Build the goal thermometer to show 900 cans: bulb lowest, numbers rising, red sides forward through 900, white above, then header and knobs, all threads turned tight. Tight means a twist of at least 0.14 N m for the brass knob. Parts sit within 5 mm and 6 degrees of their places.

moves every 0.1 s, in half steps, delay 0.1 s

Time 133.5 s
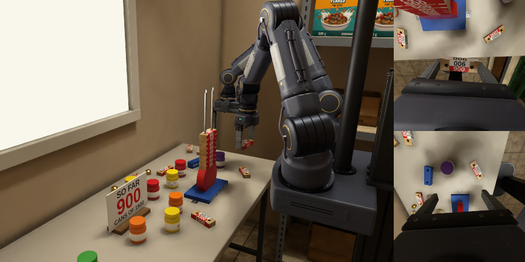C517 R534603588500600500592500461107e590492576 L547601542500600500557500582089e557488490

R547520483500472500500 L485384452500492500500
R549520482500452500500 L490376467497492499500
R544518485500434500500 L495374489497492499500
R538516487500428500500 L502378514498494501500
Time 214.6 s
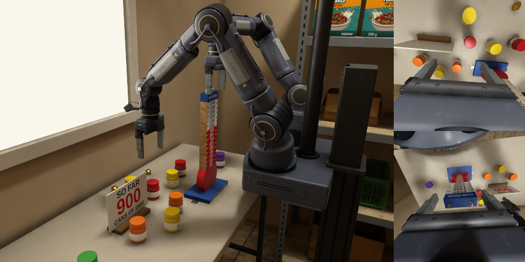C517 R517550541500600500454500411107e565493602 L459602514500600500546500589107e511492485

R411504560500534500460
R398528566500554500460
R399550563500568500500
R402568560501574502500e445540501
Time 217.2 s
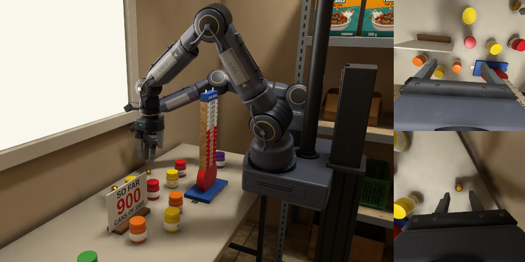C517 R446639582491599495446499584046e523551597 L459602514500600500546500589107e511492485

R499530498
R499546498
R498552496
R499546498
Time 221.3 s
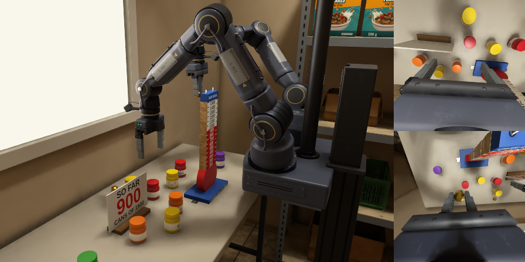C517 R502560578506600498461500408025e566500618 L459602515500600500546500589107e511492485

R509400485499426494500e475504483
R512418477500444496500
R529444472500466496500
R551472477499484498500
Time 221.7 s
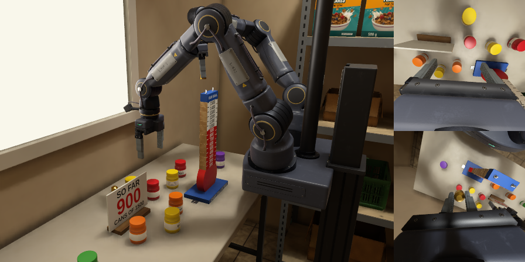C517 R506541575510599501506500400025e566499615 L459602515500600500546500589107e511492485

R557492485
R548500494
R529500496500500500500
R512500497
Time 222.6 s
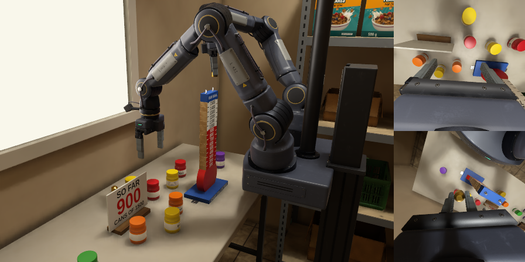C517 R517540572511599502511500401025e573495616 L459602515500600500546500589107e511492485

B492523500
B486537500
B484543500
B486539500
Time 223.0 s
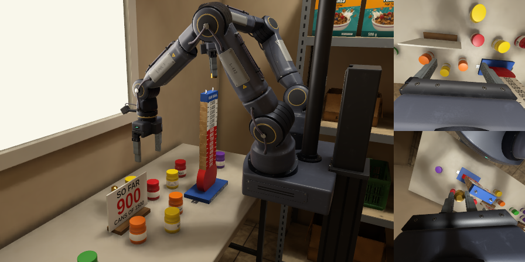C517 R515540560511599501511500401025e572495607 L458602503500600500546500589107e510492476

B491527500
B496512500
hold
hold
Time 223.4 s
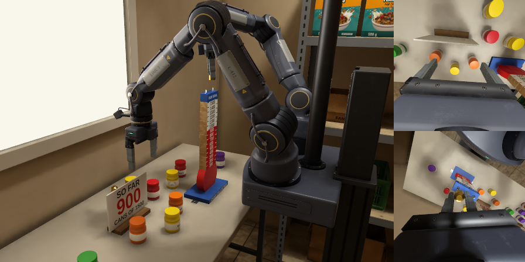C517 R513540549511599502511501401025e570495594 L456602493500600500546500589107e507492463

hold
hold
R503498497
hold
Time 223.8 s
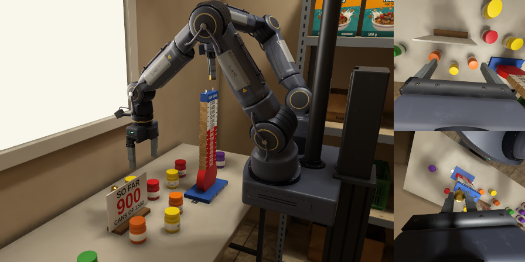C517 R514540550511599502511500401025e570495594 L456602493500600500546500589107e508492463

hold
hold
hold
R504512500
R507526501
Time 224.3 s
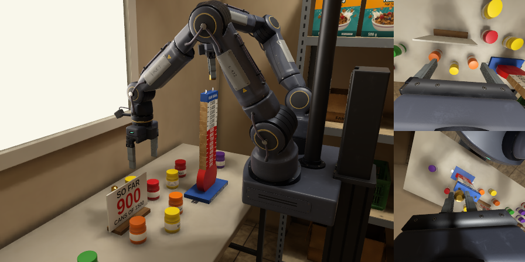C517 R514540550511599502511500401025e570495594 L456602493500600500546500589107e508492463

R505528502
R504524500
R502520499
R503516501
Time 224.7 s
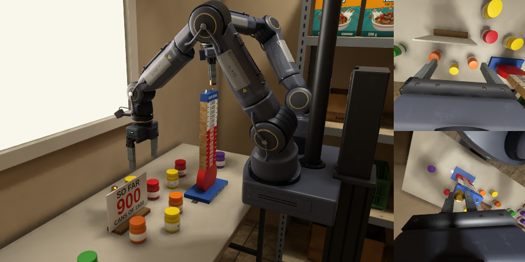C517 R515545551511599502511500401025e571496596 L456602493500600500546500589107e508492463

R503510501
R503508501
hold
R502500499
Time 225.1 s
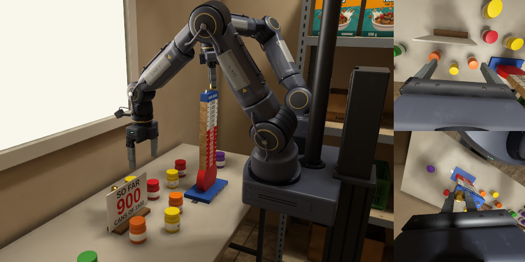C517 R515548551511599502511500401025e571496596 L456602493500600500546500589107e508492463

hold
hold
R502502499500500500490
R502506499500502500500
R503506501500510500500
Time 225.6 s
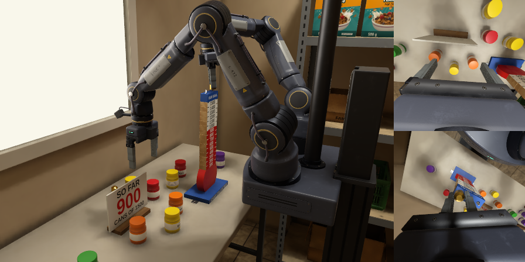C517 R514549551511599502511500401025e571496596 L456602493500600500546500589107e508492463

R502502499500520500500
R502502499500534500500
R502502499500544500500
R502502499500554500500
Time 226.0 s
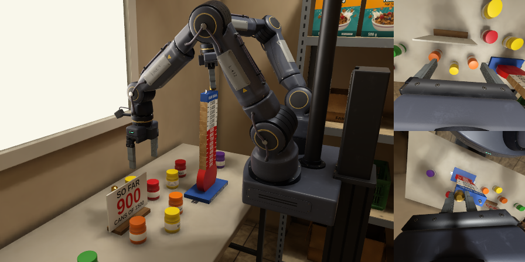C517 R515549551511599499492500400025e572496596 L456602493500600500546500589107e508492463

R502502499500560500500
R502502499500562500500
R502502499501562502500
R502502499501564502500
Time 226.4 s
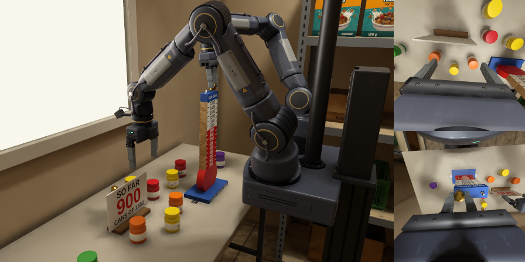C517 R515549550510599495452500412025e575493594 L456602493500600500546500589107e508492463

R502502499500564500500
R502502499500564500500
R502502499500564500500
R502502499500564500500
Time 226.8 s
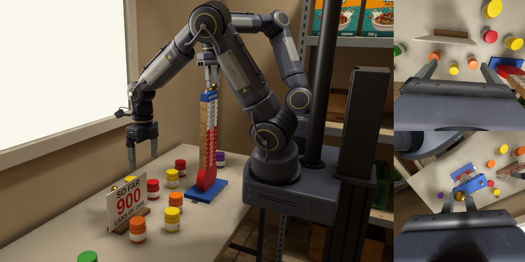C517 R514549550506599491418500442025e579491592 L456602493500600500546500589107e508492463

R502502499501564502500
R502502499500564500500
R502502499500564500500
R502502499500564500500
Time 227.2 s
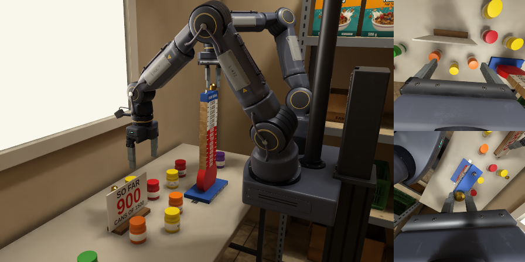C517 R514549550502599489401500485025e584488590 L456602493500600500546500589107e508492463

R502502499500562500500
R502502499500564500500
R502502499500564500500
R502502499500564500500
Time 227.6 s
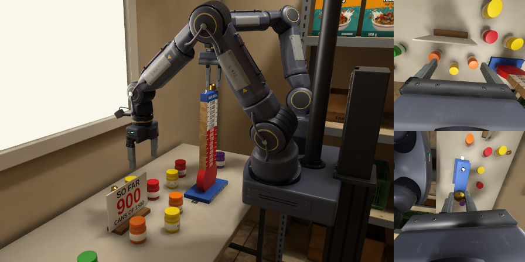C517 R514549550497599490405500530025e588486587 L456602493500600500546500589107e508492463

R502502499500564500500
R502502499500564500500
R502502499500562500500
R502502499500564500500
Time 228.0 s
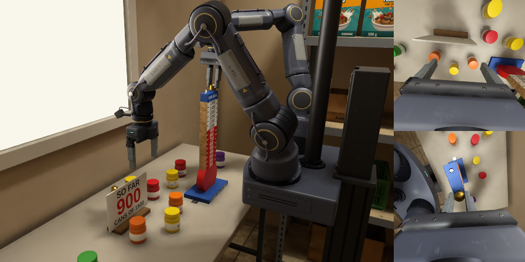C517 R514549550493599492427500569025e590485585 L456602493500600500546500589107e508492463

R502502499500564500500
R502502499500564500500
R503502501500564500500
R503502501500564500500
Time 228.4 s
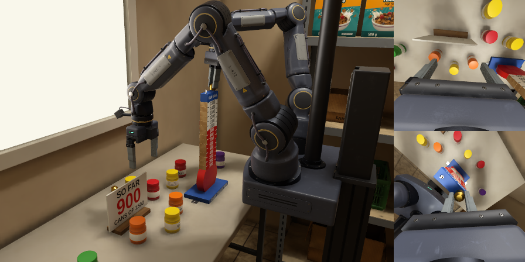C517 R514549550490599496465500594025e592484583 L456602493500600500546500589107e508492463

R503502501500562500500
R503502501500556500500
R502502499500548500500
R502502499500528500500
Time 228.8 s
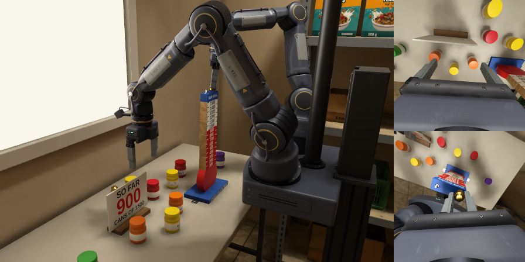C517 R514549551489599501506500600025e592483581 L456602493500600500546500589107e508492463

hold
hold
R502502499500500500511
hold
hold
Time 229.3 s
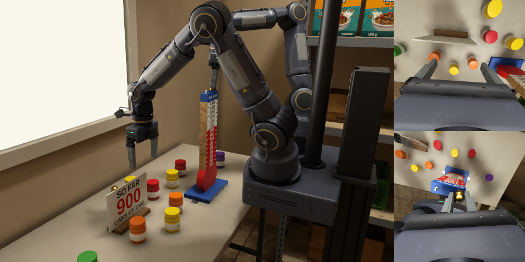C517 R514549551489599502514500599025e592483581 L456602493500600500546500589107e508492463

hold
hold
R504500500499500487500
R504500500497494479500
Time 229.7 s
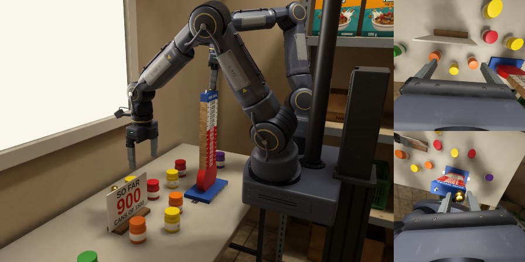C517 R514550551489599502514500599036e592483581 L456602493500600500546500589107e508492463

R502500499499454483500e462510513
R503500501501412493500
R504498500502390499500
R504498498500386500500
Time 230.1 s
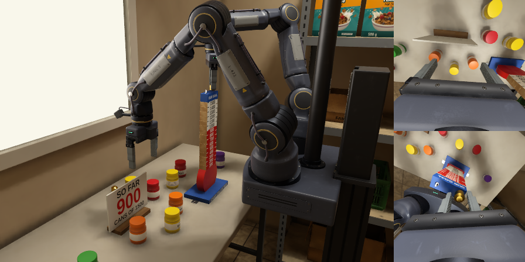C517 R514550551500600500483500599036e585485583 L456602493500600500546500589107e508492463

R502498499500386500500
R503500501500388500500
R503500501500384500500
R502500499500384500500
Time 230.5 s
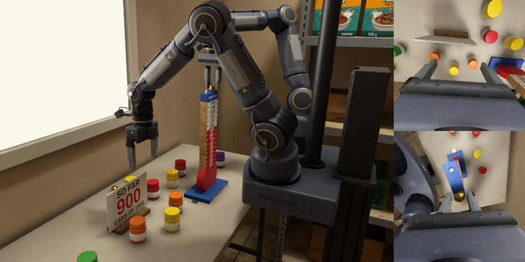C517 R514550551500600500411500545036e584487587 L456602493500600500546500589107e508492463

R502498499500384500500
R504498498500388500500e488514523
R504498500500386500500
R503500501500386500500
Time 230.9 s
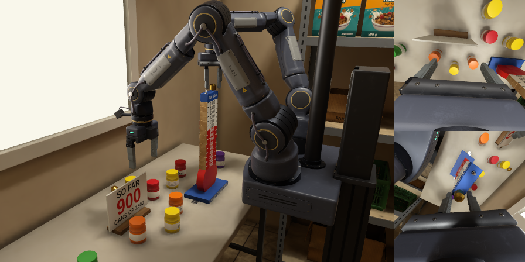C517 R514550550500600500404500473036e582489590 L456602493500600500546500589107e508492463

R502500499500386500500
R502500499500386500500
R502498499500384500500
R502498499500386500500
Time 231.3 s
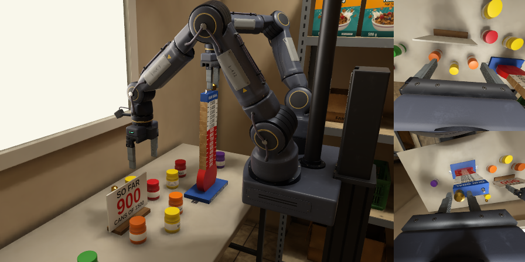C517 R514550551500600500455501411036e579492594 L456602493500600500546500589107e508492463

R503500501500386500500e476528530
R503500501500394500479
R504500500500430500500
hold
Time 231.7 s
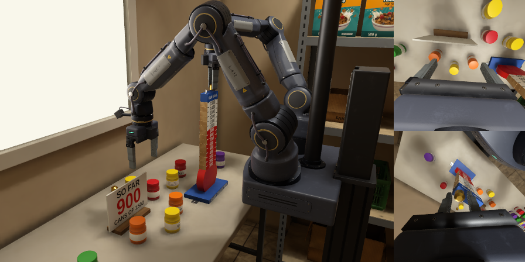C517 R514550551500600501534501406036e575497600 L456602493500600500546500589107e508492463

hold
R502498499
hold
R502498499500508500500
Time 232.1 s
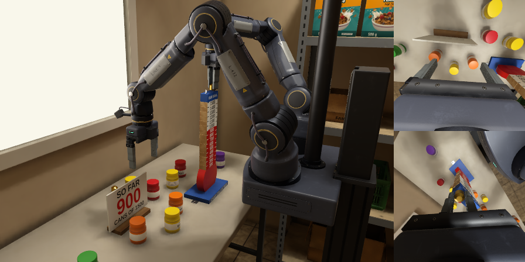C517 R514550551500600501545501410025e574498600 L456602493500600500546500589107e508492463

R502498499500546500500
R502498499500588500500
R502498499500610500500
R502498499500616500500
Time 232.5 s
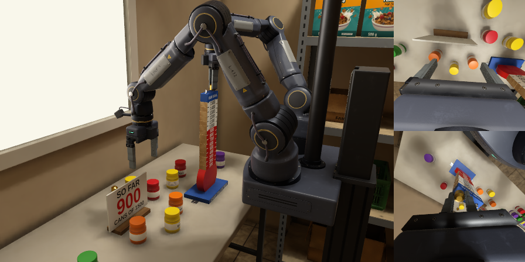C517 R514550551500600500514500401025e576495598 L456602493500600500546500589107e508492463

R502498499500616500500
R500498500501614502500
R500498500501616502500
R501498502501614502500
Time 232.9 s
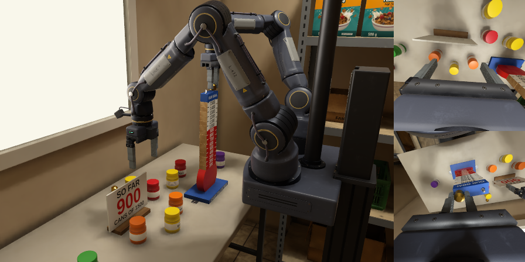C517 R514550550500600500436500423025e580491592 L456602493500600500546500589107e508492463

R503498501500614500500
R503498501500614500500
R503498501501614502500
R503498501501614502500e504494489
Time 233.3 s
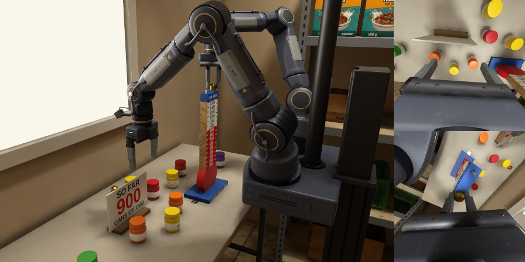C517 R514550550500600500400500497025e583488588 L456602493500600500546500589107e508492463

R503498501500616500500
R503498501500614500500
R503498501500614500500
R503498501500616500500
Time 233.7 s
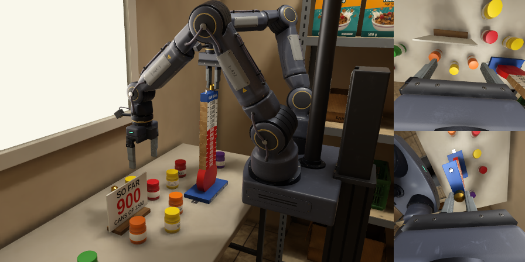C517 R514550550500600500430500572025e584486585 L456602493500600500546500589107e508492463

R503498501500616500500
R503498501500616500500
R503498501500616500500
R503498501500616500500
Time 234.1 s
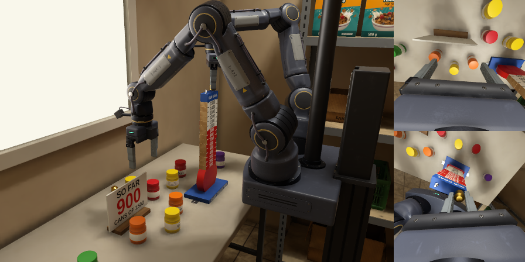C517 R514550551500600500507500600025e586484582 L456602493500600500546500589107e508492463

R502496499500614500500
R502496499500616500500
R502496499500616500500
R502496499500614500500
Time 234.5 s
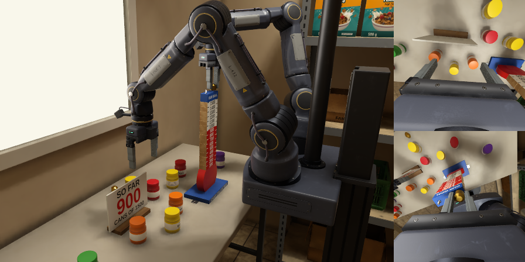C517 R514550551500600500585500553025e587483578 L456602493500600500546500589107e508492463

R502496499500614500500
R502496499500616500500
R502496499500614500500
R502496499500608500500
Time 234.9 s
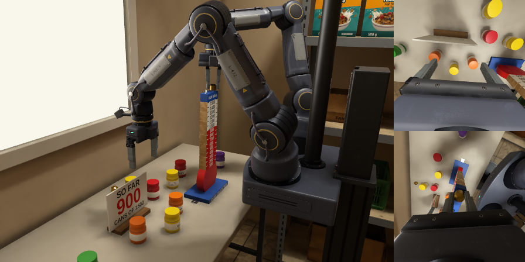C517 R514550551500600500598500483025e588482577 L456602493500600500546500589107e508492463

R502496499500570500500
hold
R502496499500504500500
hold
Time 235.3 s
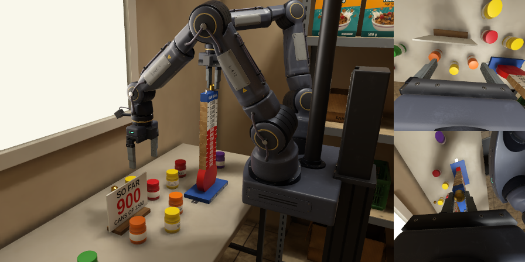C517 R514550551500600500577500436025e588482575 L456602493500600500546500589107e508492463

hold
R502496499500498500511
hold
R502496499500500500500
hold
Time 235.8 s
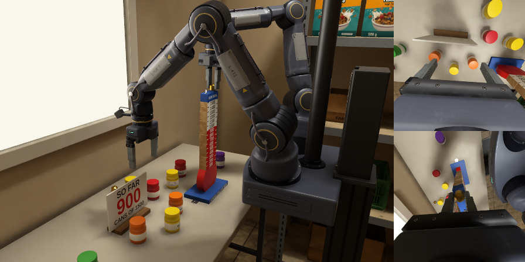C517 R514550551500600500577500436029e588482575 L456602493500600500546500589107e508492463

hold
hold
R503500501500492500500
R503500501500454500500
R502500499500412500500
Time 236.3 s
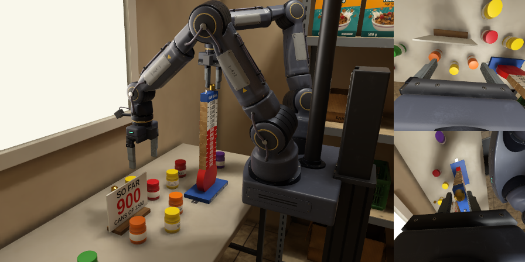C517 R514550551500600500578500438036e588482575 L456602493500600500546500589107e508492463

R502500499500390500500
R503498501500388500500
R504498500500384500500e495508518
R504498498500386500500
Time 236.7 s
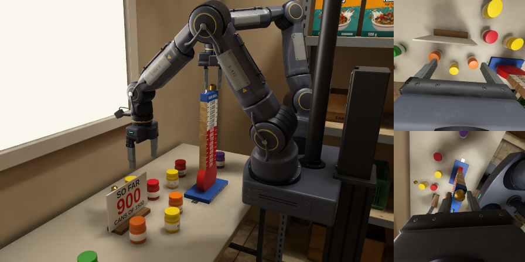C517 R514550551500600500600500505036e588483577 L456602493500600500546500589107e508492463

R503500501500386500500
R503500501500386500500
R503500501500386500500
R502498499500386500500
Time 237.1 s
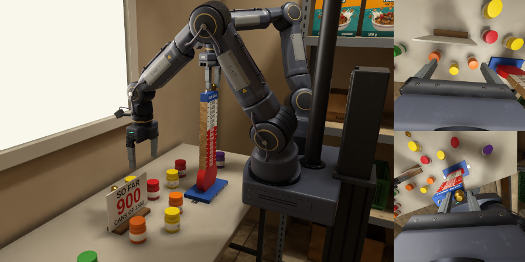C517 R514550551500600500563500578036e587484580 L456602493500600500546500589107e508492463

R502498499500386500500
R504498498500384500500
R504500498500384500500
R502500499500386500500
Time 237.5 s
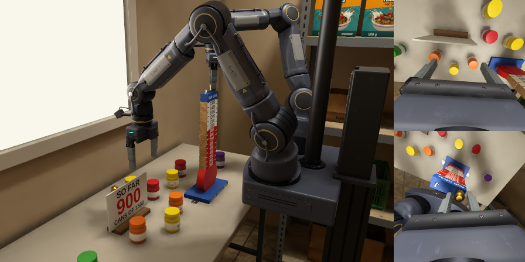C517 R514550551500600500485500599036e586485582 L456602493500600500546500589107e508492463

R503498501500386500500
R503498501500386500500
R503500501500386500500e488510521
R502500499500386500500
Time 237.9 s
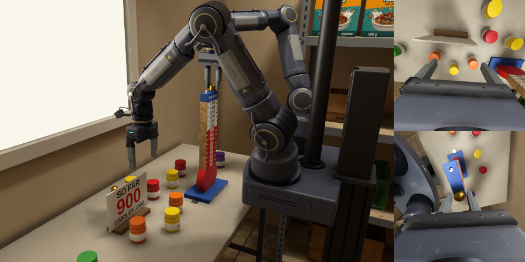C517 R514550551500600500411500545036e584487587 L456602493500600500546500589107e508492463

R502498499501388502500
R504498498501384502500
R504500500500384500500
R503500501500384500500
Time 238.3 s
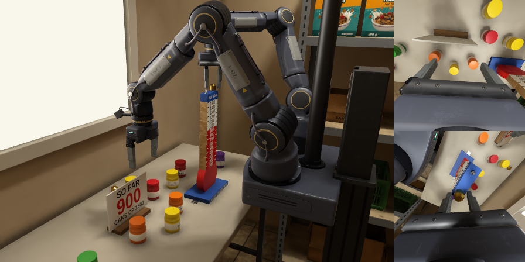C517 R514550551500600500403500475036e582488589 L456602493500600500546500589107e508492463

R502498499500386500500e483518525
R502498499500386500500
R503500501500384500500
R502500499500384500500
